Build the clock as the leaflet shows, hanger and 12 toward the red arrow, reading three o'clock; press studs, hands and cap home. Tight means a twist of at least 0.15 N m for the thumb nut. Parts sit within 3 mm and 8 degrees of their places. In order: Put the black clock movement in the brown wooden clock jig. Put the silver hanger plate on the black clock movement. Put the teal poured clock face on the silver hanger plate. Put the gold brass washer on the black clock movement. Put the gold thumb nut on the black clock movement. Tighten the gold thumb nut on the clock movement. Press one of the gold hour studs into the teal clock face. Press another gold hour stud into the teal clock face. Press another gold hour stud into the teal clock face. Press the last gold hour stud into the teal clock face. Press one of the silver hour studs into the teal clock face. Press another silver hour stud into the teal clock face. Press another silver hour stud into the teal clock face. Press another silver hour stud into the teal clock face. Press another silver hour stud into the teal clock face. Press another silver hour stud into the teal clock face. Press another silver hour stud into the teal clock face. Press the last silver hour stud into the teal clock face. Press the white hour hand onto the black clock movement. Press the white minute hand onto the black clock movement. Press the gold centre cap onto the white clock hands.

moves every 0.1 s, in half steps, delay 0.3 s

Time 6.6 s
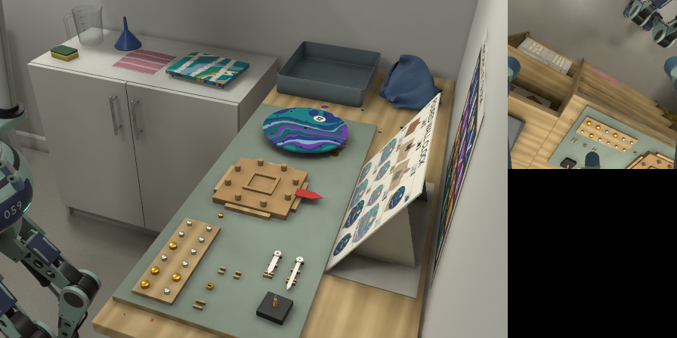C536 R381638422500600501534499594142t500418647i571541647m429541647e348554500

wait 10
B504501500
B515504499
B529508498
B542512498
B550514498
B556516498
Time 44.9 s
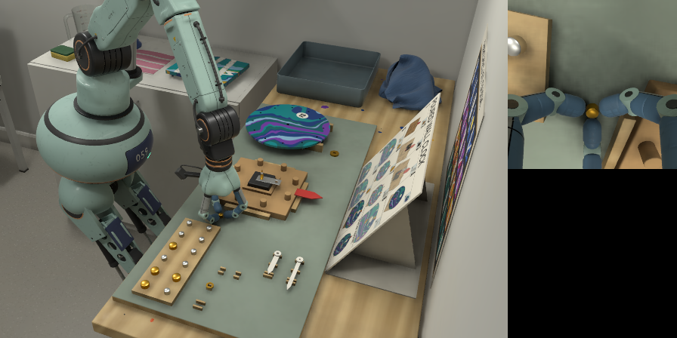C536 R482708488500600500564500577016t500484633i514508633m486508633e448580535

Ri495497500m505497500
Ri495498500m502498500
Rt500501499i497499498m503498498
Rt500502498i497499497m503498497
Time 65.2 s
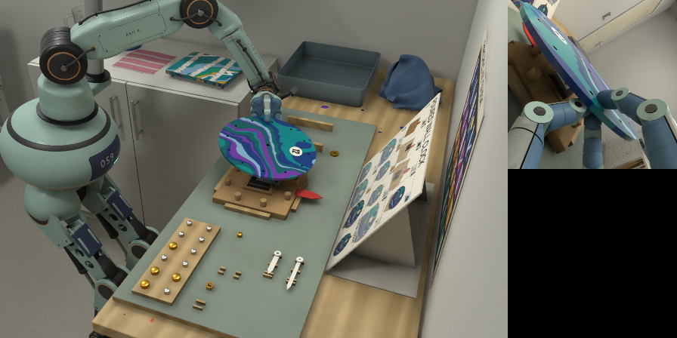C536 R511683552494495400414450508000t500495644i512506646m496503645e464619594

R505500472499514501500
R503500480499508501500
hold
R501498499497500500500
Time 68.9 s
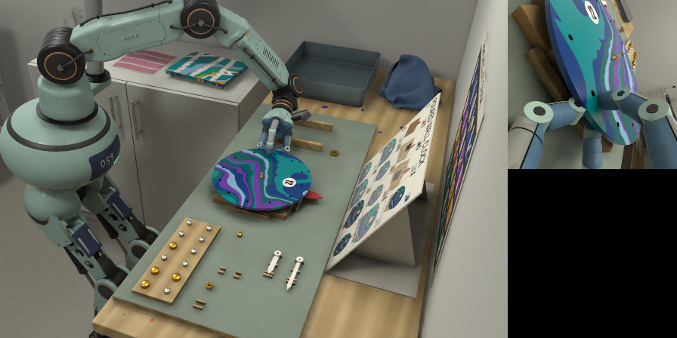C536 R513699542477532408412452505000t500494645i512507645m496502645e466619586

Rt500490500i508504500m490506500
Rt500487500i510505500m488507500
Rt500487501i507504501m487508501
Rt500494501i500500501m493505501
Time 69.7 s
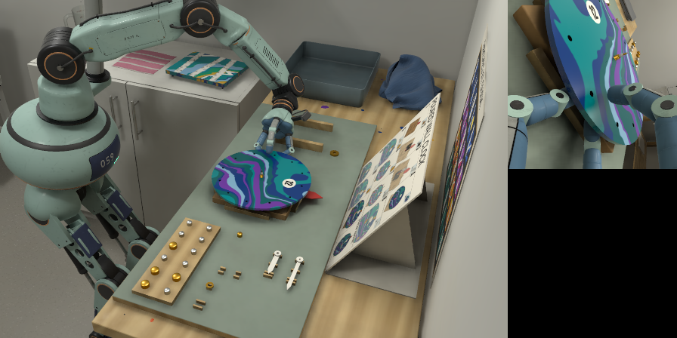C536 R513699542478534409412453504030t500477646i521512646m480511646e465618586

R509486537
R509462531
R505442518
R502428507
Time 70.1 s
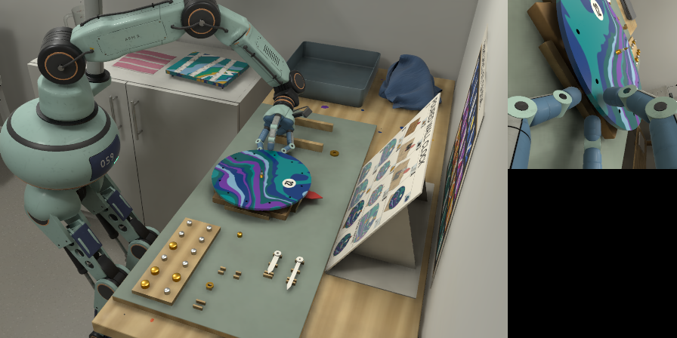C536 R515698549478534409412453504026t500479647i518510646m481511647e465620590

R500426503
R500434500
R499448499
R500458500
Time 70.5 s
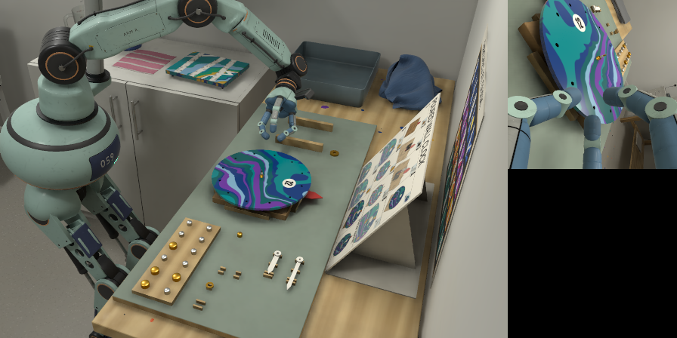C536 R515686551478534409412453504026t500479647i518510646m482511647e463613590

R500474500
hold
R501498499
hold
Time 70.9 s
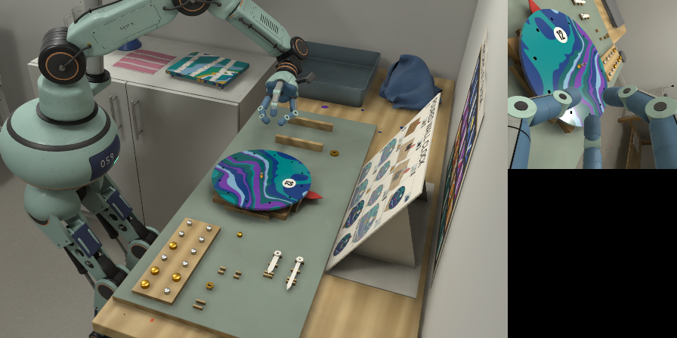C536 R515675551478534409412453504026t500479647i518510646m482510647e460605590

hold
Rt500497501i503502501m497502501
Rt500482505i515509505m485509505
Rt500463505i534520505m466520505
Rt500452501i546526500m455526500
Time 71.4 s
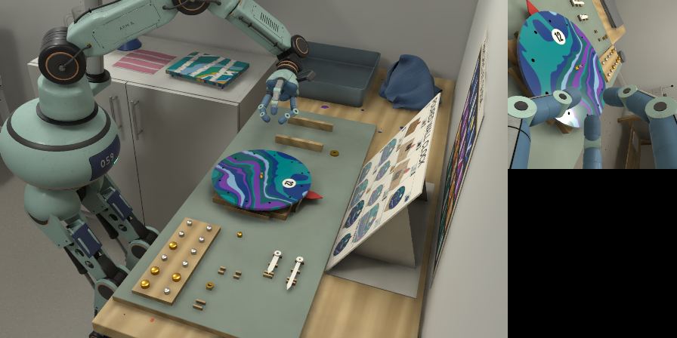C536 R515674551478534409412453504026t500479647i518510647m482511647e460605589

Rt500458496i540523496m461523496
Rt500472494i525514494m476514494
Rm489506496
hold
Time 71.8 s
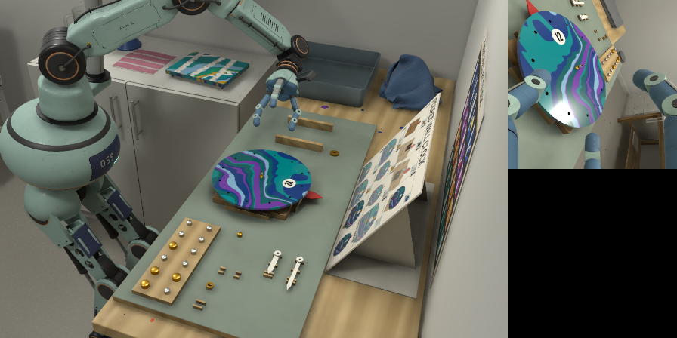C536 R515674551478534409412453504122t500431650i560535651m440535651e460605589

hold
hold
B502498500
B509493500
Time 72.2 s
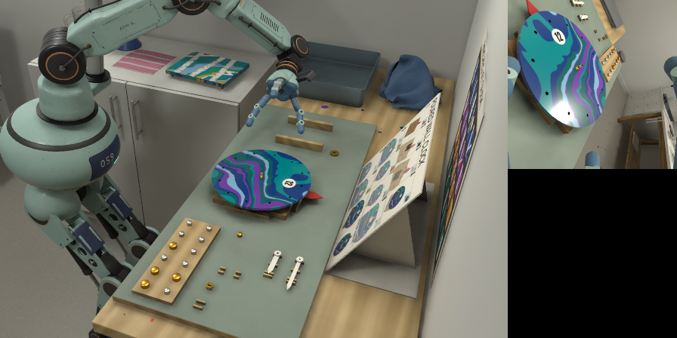C536 R515674551478534409412453504142t500418646i571541647m429541647e460605589

B518484499
R503502494501500501500 B526477499
B530473499
B531472499
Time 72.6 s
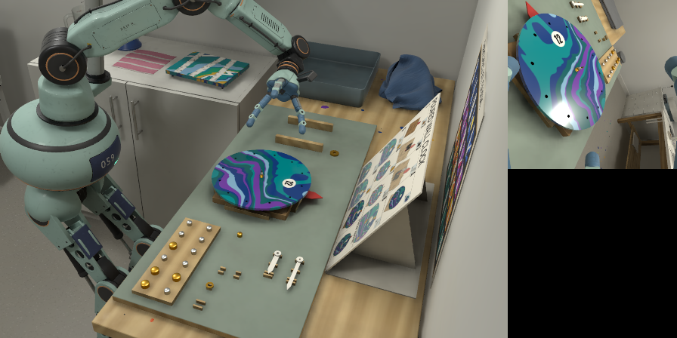C536 R517674547478534409412453504142t500417646i571541647m429541647e462605585

R500500503 B528475499
B520482499
B510491500
hold
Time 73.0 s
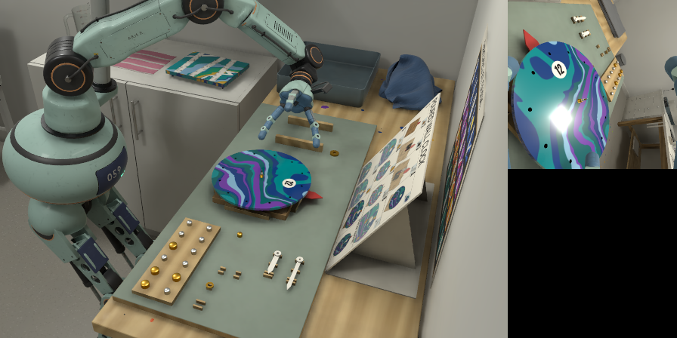C536 R525675532477534409412453504142t500417646i571541647m429541647e468605573

hold
hold
hold
hold
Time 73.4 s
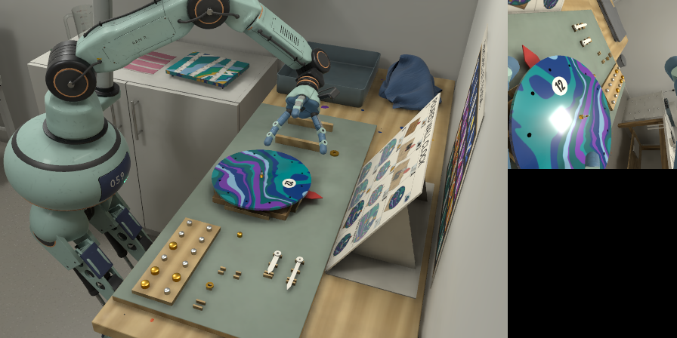C536 R527674528477534409412453504142t500417646i571541647m429541647e472605566

hold
R500498500t500502500i499500500m501500500
R503486500t500514500i489494500m510494500
R503470500
R504448501t500511500i490495500m509494500
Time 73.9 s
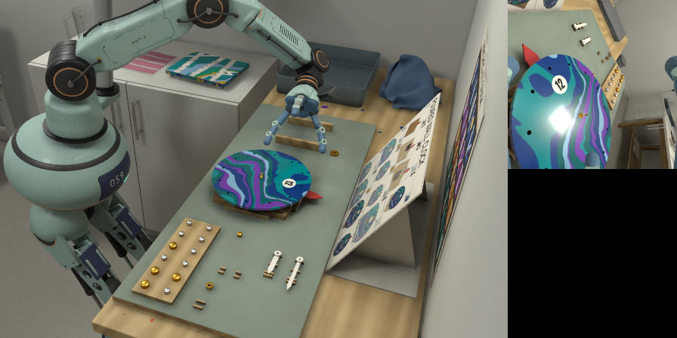C536 R527674528477534409412453504142t500417646i571541647m429541647e472605566

R507428501t500507500i491495499m509495499
R510414496499498499500i490494500m510495500
R513408487499496496500t500505500i490494500m510495500
R526414470498494487500t500505500i490494500m510494500
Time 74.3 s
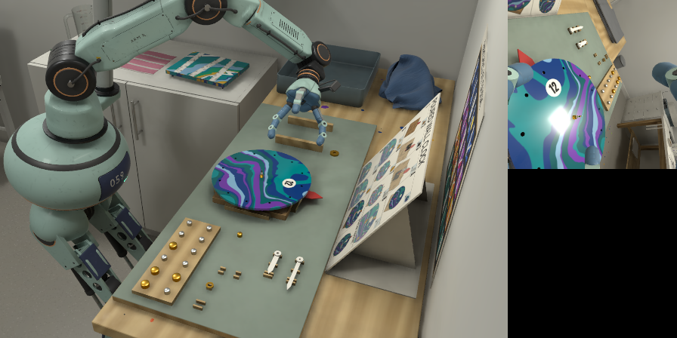C536 R528668528477534409412453504123t500431646i560535647m439535647e470602566

R540424453497490480500t500507500i490494500m510494500
R549440441494486477500t500508500i490494500m510494500
R554448436494482475500t500509500i490494497m510494497
R557454430493480473500t500509500i490494493m510494494
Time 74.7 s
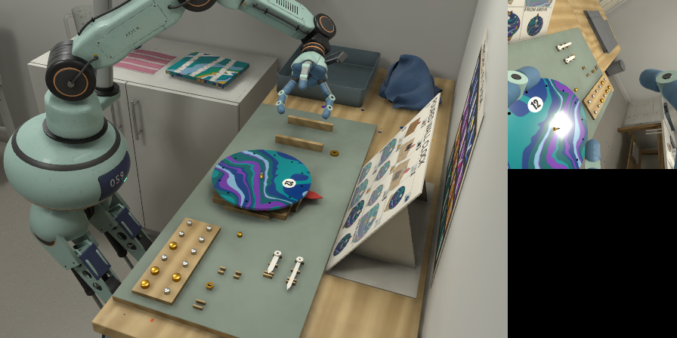C536 R533647523483535408409459501099t500438647i548528647m452528647e465592562

R560458430493480473500t500508500i490494489m510494490
R561462431493478473500t500508500i489494489m511494489
R563462430493476473500t500512493i490494492m510494491
R561462428494474475500t500512490i490494496m509495495
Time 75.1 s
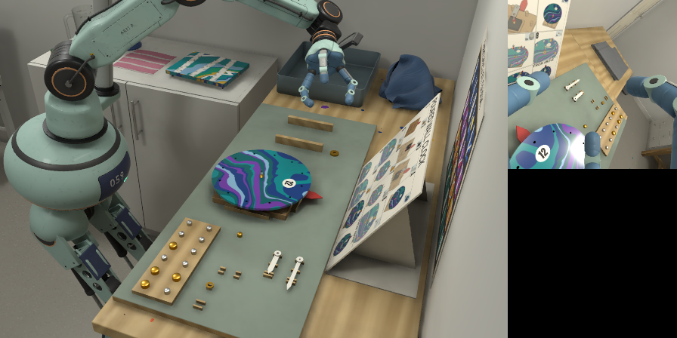C536 R545636509501532405403476491072t500449647i535520642m465520643e463588556

R563466430494472475500t500512488i492495498m508495498
R564468431495468476500t500511492m505497500
R564468431495466479500t500509495i497498500m504498500
R561468431497462480500t500507498i498499500
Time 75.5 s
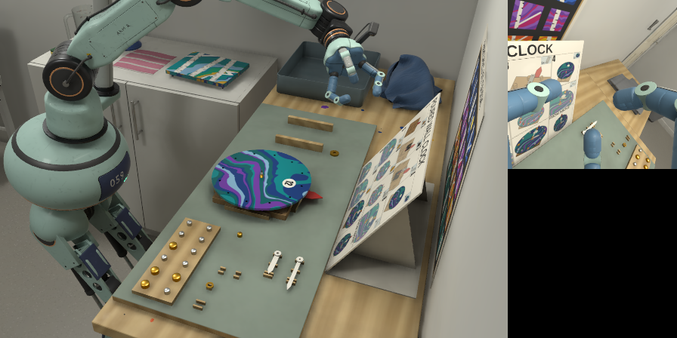C536 R557628495520527406403492478047t500461641i524514633m475514633e462587551

R561472431498458482500t500505499m502499500
R554478436500458486500t500505500
R544486440501458493500t500503500
R530494446504458499500t500505499i496498498m504498498
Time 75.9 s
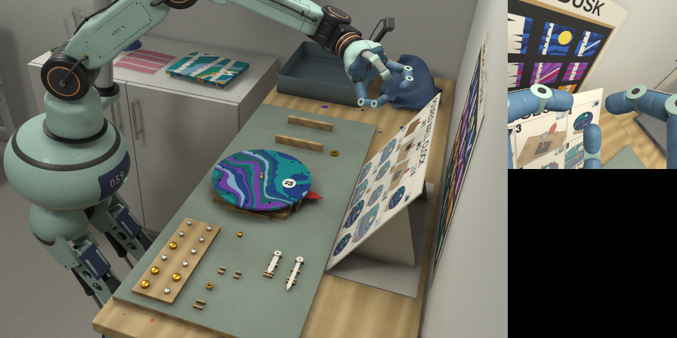C536 R574619478549518415413508452030t500474633i519511632m481511633e459585540

R518504450507458504500t500500499i499500500m501500500
R504518456510462510500t500501500i500500501m499500500
R489528456512464517500i502501501m498501501
R474540455514468522500
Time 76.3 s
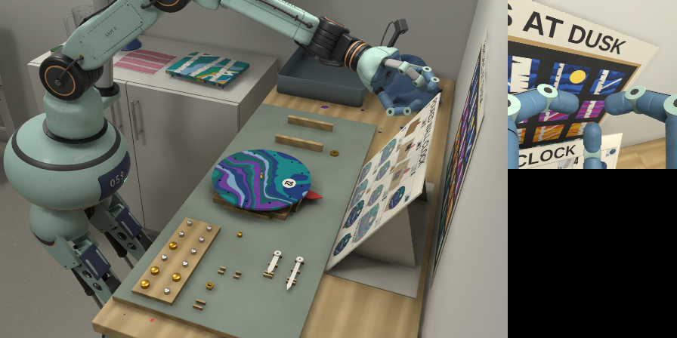C536 R583616466573516433431512428024t500479632i517510632m483510632e456584530

R460546455516472527500
R444550457517476531500
R431552459519482532500
R422554460517488534500
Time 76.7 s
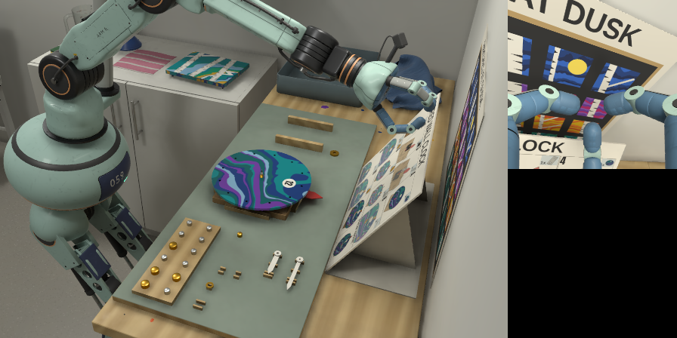C536 R579624457583532455449512415026t500479633i518510633m482510633e451582521

R419550463517492534500
R416546466517496534500
R415542467517498531500
R413540469516500529500
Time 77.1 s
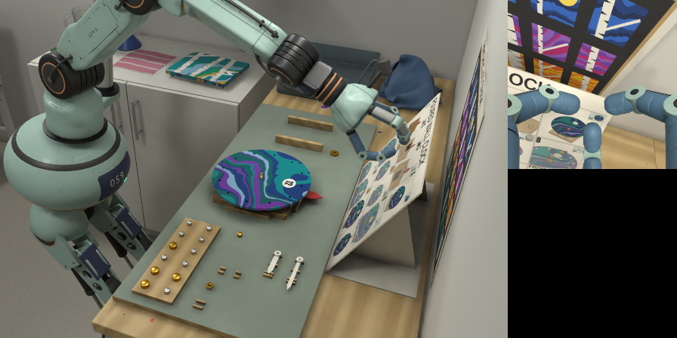C536 R564635449577556471457512410026t500479633i518510633m482511633e445580515

R413536472515502531500
R413534474515504531500
R411534475513506529500
R411532475513508529500
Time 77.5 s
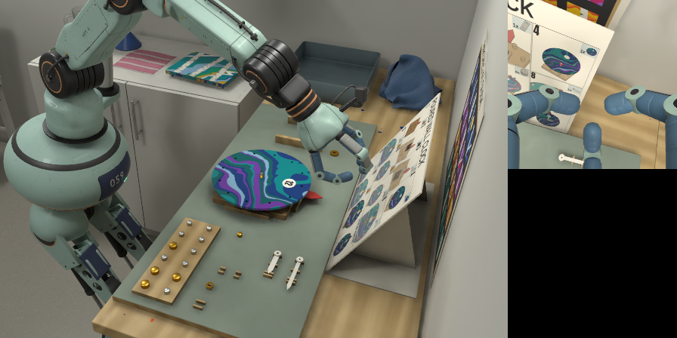C536 R547644443565573479456513411026t500479633i518510633m482511633e442579511

R411530477513508529500
R411530480512510528500
R409530482512510528500
R408532483513512529500
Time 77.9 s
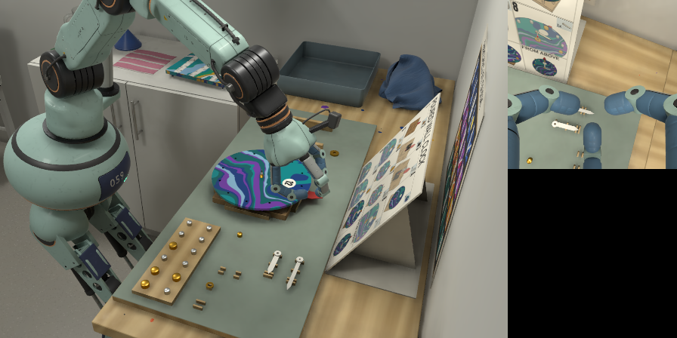C536 R524652437543589486448512415026t500479633i518510633m482511633e437579507

R409534484513512527500
R411538486512512525500
R412544487510514527500
R421556490509512525500
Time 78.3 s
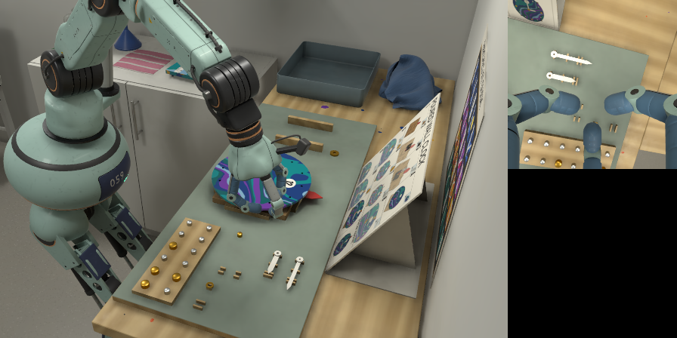C536 R506658434526596491440508420026t500479633i518510633m482511633e435579504

R435568493509510520500
R458582498506506514500
R479594502
R492590503500502503500
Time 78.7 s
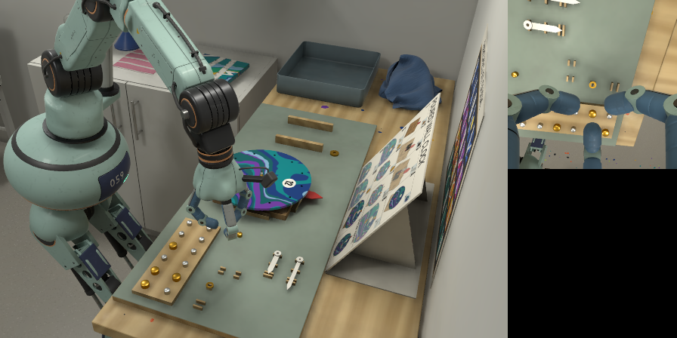C536 R484670431505600498432502427026t500479633i518510633m482511633e433582499

R494580506
R497558506
R499538504
R497520503
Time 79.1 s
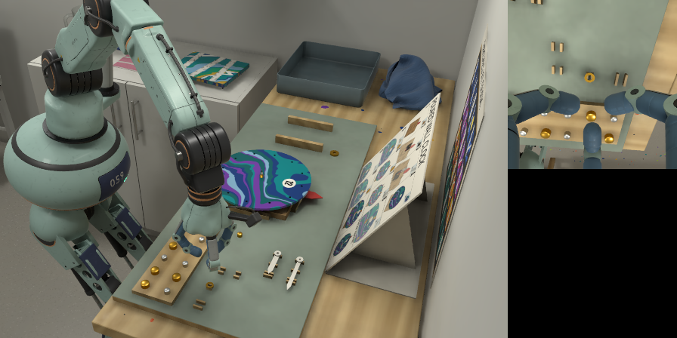C536 R479689431500600500429500429026t500479633i518510633m482511633e436588495

hold
hold
hold
R503508500
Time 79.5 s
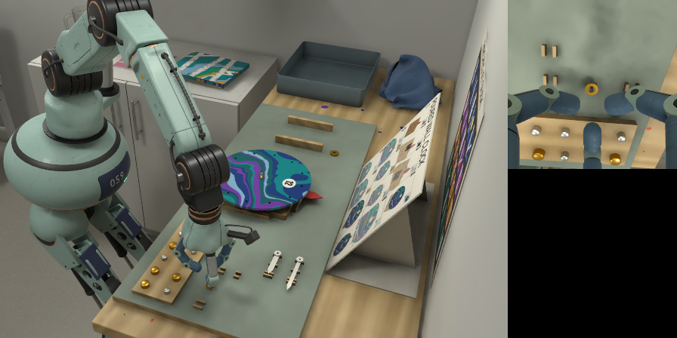C536 R479697432500600500429500429026t500479633i518510633m482511633e437589494

R504516501
R504524501
R501530501
R500530500
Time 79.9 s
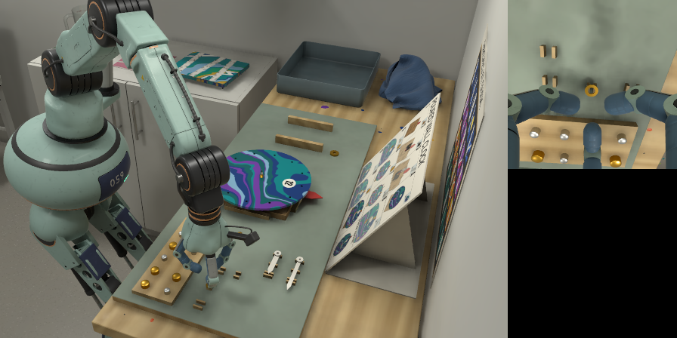C536 R479698432500600500429500429026t500479633i518510633m482511633e437590494

R500526500
R500520500
R500514500
R500508500
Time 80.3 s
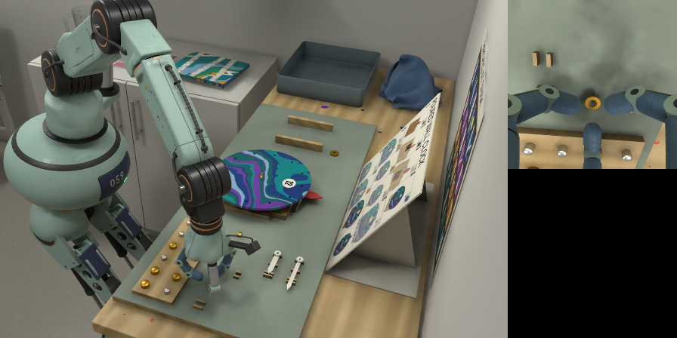C536 R479705432500600500429500429026t500479633i518510633m482511633e439593492

hold
hold
Rt500506500i496498500m504497500
hold
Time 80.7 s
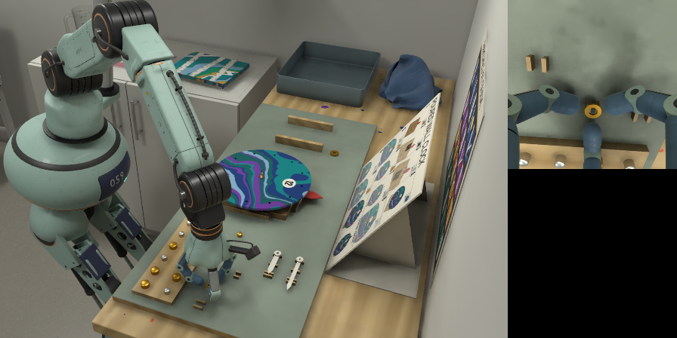C536 R479707432500600500429500429026t500479633i518510633m482511633e439594491

Ri496498500m505497500
Rt500504500i496497500m505498500
Rt500504500i496497500m505498500
Rt500504500i496497500m505497500
Rt500504500i495498500m505497500
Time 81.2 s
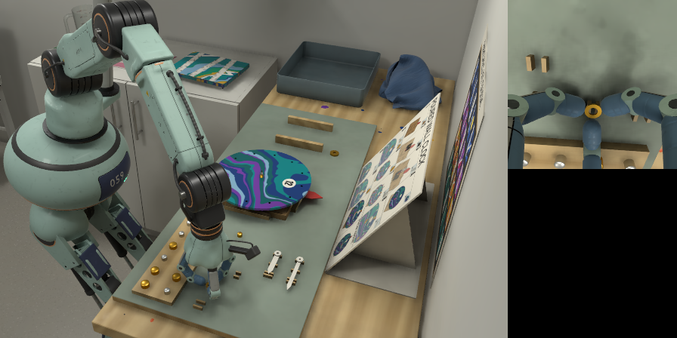C536 R479707432500600500429500429017t500484633i515509633m485508633e439594491

Rt500500499i498499499m501499499
Rt500501498i497498497m502499497
Rm502499497
hold
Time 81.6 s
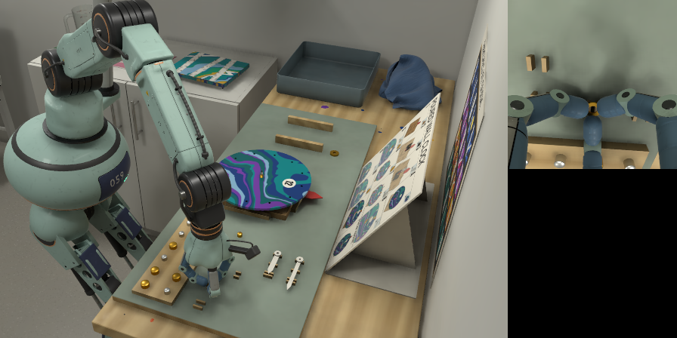C536 R479706432500600500429500429009t500487633i512507633m490506633e439594492

hold
hold
hold
hold
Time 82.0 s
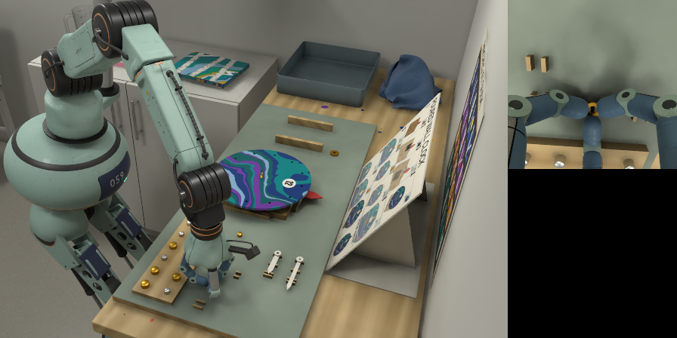C536 R479707432500600500429500429009t500487632i512507633m490506632e439594491

R500492500
R500482500
R500470500
R501460501
R503450508
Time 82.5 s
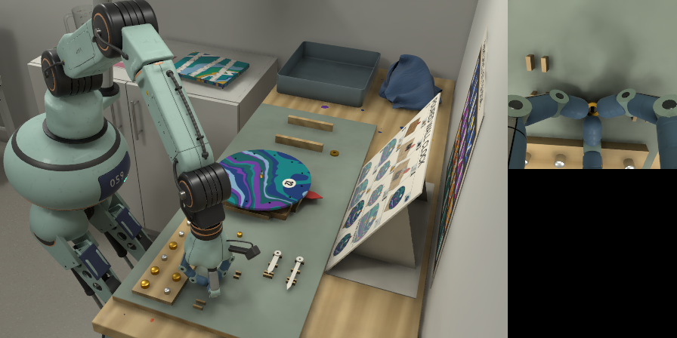C536 R479706432500600500429500429009t500487632i512506632m490506632e439594492

R507446521
R515450545
R522462569
R528480589
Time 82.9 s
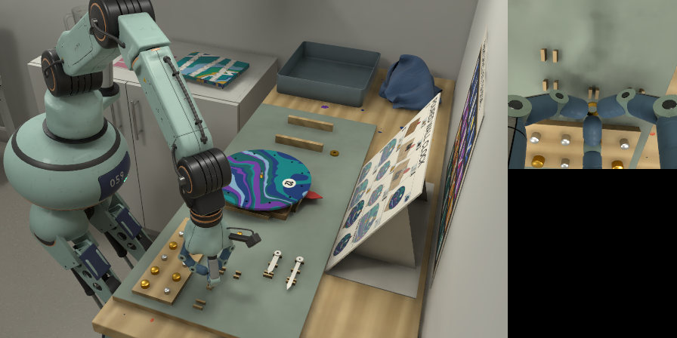C536 R480698433500600500429500429009t500487632i512506632m490506632e437589494

R533492599m501500499
R534498603
R534500603
R533500601
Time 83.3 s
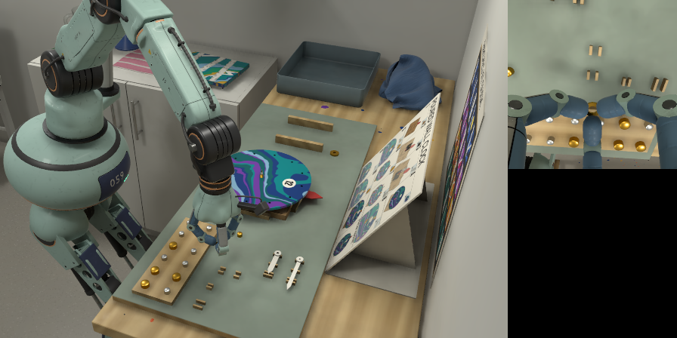C536 R485689450500600499429500429009t500487632i512506632m490506632e437579507

R533500601
R533500601
R534500603
R533500599
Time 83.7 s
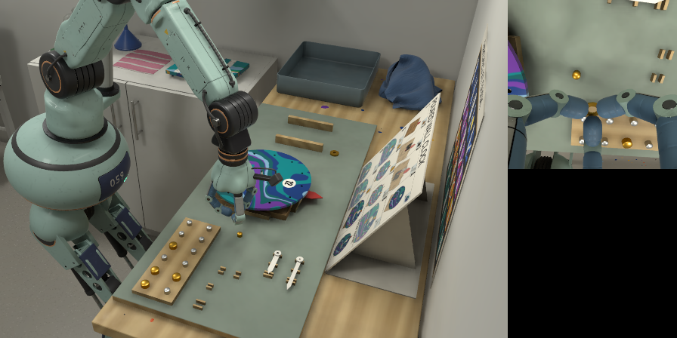C536 R492689472500600499429499429009t500487632i512507632m490506632e439574518

R531500597
R527500587
R524502576
R521502562
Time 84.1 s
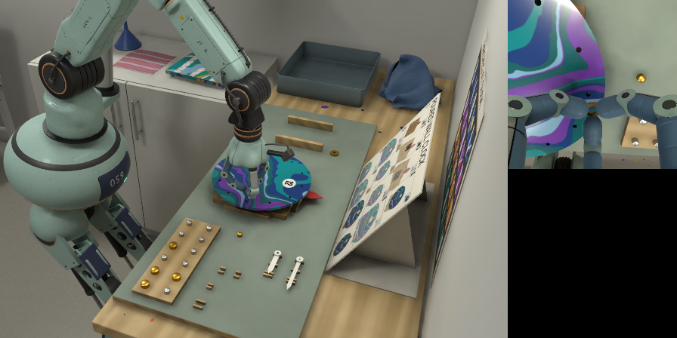C536 R500689494500600499429499429009t500487632i512507632m490506632e441571527

R518502553
R513506541
R509508528t500502499i498497498m500499500
R504506515503500500500
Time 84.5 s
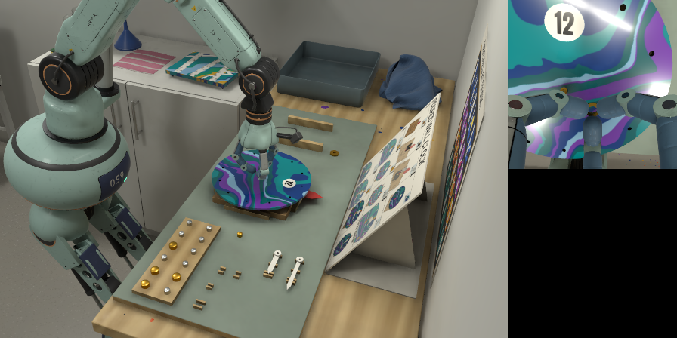C536 R505689510500600499429499429009t500487632i512507632m490506632e442570533

hold
Rm502499499
hold
hold
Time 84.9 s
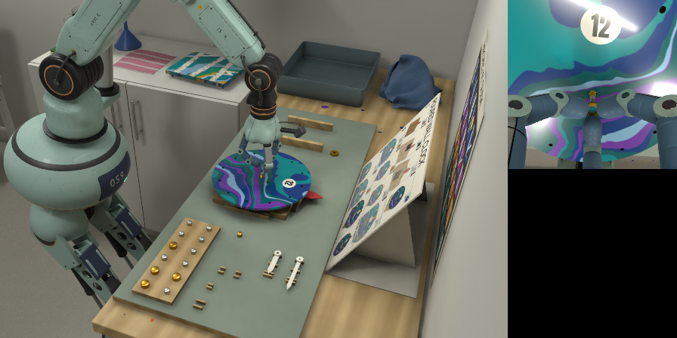C536 R506691516500600500430500429009t500487632i512506632m490506632e443571534

R499502499
R499506499
R499512499
R500516500
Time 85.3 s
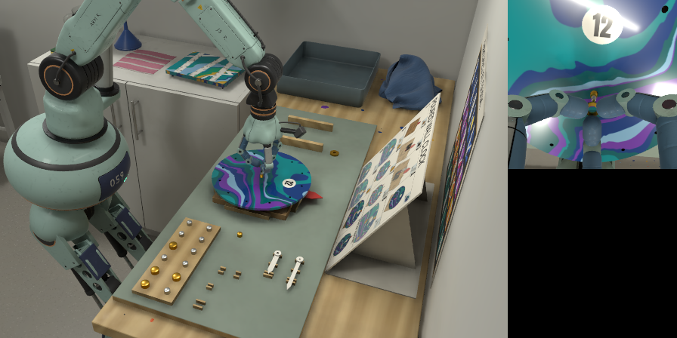C536 R506691515500600500429500429009t500487632i512506632m490506632e443571534

R500518500
R500518500
R500518500
R500518500
